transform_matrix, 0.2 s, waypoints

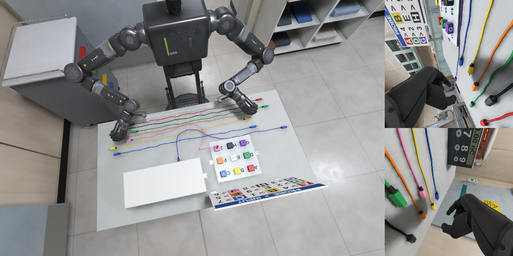R 363 -471 82, -1 -84 -54, 100 -1 -1, 13, tips 15 27 124, 15 66 126, 6 43 74, -10 40 66, -22 39 60. L 363 362 82, -2 84 -55, -100 -1 1, 13, tips 15 -27 125, 15 -67 125, 6 -43 74, -10 -40 66, -21 -39 59. Base. Camera 768 -48 1003, -36 3 -93, 19 98 -5
right matrix: -0.001 1.000 -0.011 0.363 0.544 -0.009 -0.839 -0.471 -0.839 -0.007 -0.544 0.082; gripper: 0.013; thumb: 0.015 0.027 0.124; index: 0.015 0.066 0.126; middle: 0.006 0.043 0.074; ring: -0.010 0.040 0.066; little: -0.022 0.039 0.060
left matrix: -0.004 -1.000 -0.016 0.363 -0.548 -0.011 0.836 0.362 -0.836 0.012 -0.548 0.082; gripper: 0.013; thumb: 0.015 -0.027 0.125; index: 0.015 -0.067 0.125; middle: 0.006 -0.043 0.074; ring: -0.010 -0.040 0.066; little: -0.021 -0.039 0.059
base: 0.000 0.000 0.000

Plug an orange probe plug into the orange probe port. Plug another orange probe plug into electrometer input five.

right matrix: 0.008 1.000 -0.004 0.352 0.544 -0.008 -0.839 -0.471 -0.839 0.004 -0.544 0.086; ring: -0.010 0.040 0.065; little: -0.021 0.039 0.060
left matrix: 0.005 -1.000 -0.009 0.352 -0.548 -0.011 0.837 0.362 -0.837 0.001 -0.548 0.086; index: 0.015 -0.066 0.125
base: -0.002 0.000 0.000
